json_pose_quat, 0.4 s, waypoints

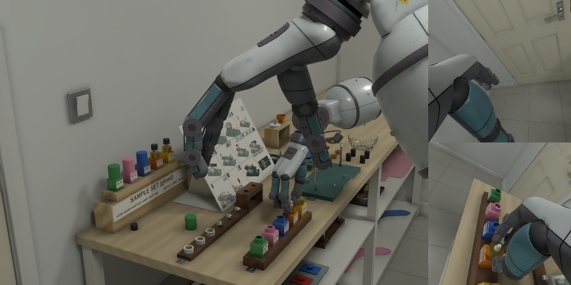R 575 -402 88, -1 0 -100, 72 69 -1, 19, tips 21 38 152, 34 82 155, 8 73 153. L 699 398 518, 0 0 -100, -100 0 0, 119, tips 21 14 152, 30 -130 154, 6 -130 154. Base. Camera 731 994 733, 4 -95 -31, -100 -3 -3
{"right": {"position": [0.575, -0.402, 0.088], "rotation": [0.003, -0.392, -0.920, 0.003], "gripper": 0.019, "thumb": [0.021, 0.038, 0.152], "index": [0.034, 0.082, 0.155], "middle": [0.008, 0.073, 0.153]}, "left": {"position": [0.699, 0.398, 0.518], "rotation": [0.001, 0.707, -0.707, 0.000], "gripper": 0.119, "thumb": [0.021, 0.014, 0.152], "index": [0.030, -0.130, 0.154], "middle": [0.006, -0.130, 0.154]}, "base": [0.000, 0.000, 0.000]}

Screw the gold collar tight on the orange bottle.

{"right": {"position": [0.573, -0.401, 0.087], "rotation": [0.000, -0.619, -0.785, 0.003], "gripper": 0.004, "thumb": [0.024, 0.058, 0.146], "index": [0.032, 0.067, 0.151], "middle": [0.008, 0.066, 0.150]}, "left": {"position": [0.698, 0.397, 0.518], "rotation": [0.000, 0.707, -0.707, 0.000]}}
